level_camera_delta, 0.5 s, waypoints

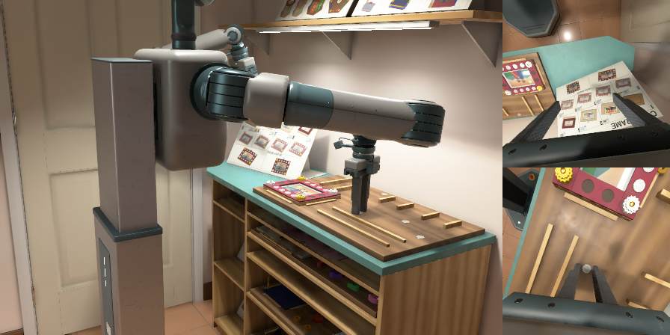R 345 492 1412, 0 100 0, 71 0 70, 30. L 3 210 1917, 26 95 14, -49 0 87, 128. Base. Camera 524, 0 25 97, 100 -2 0

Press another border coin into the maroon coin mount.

R500503500501500500497 L500500500 B500500500
